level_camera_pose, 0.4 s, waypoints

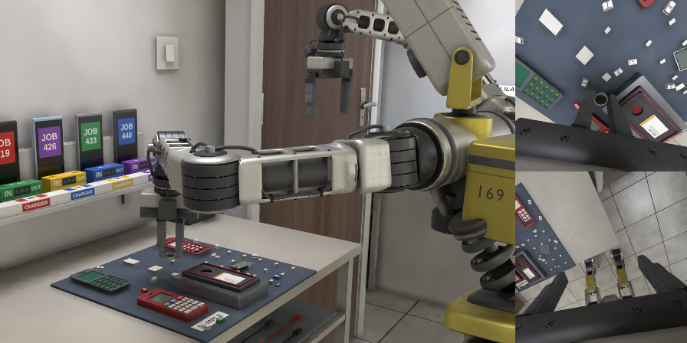R 169 134 1375, 0 100 0, 73 0 68, 110. L -163 395 1101, -1 100 0, 100 1 -3, 21. Base. Camera 466, 0 20 98, 100 -2 0
R542534594500600500573500568110 L459599525499600500600501497021 B500500500

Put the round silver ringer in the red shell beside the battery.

L476601520500600500600500497019
